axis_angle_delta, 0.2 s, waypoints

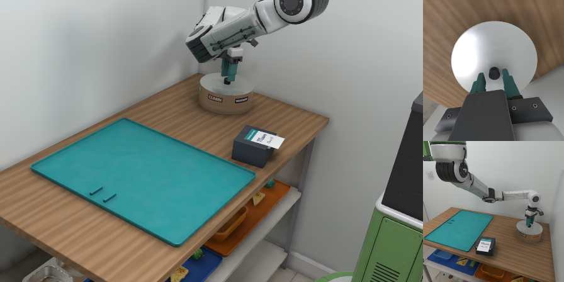R 723 -355 118, 0 0 -100, 88 -48 0, 40. Base. Camera -203 1237 893, 45 -74 -50, -82 -56 10

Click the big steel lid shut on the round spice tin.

position: -1.2 1.2 3.3; rotation: -0.80 0.54 0.25 0.5; gripper: 8.0
base: 0.0 0.0 0.0
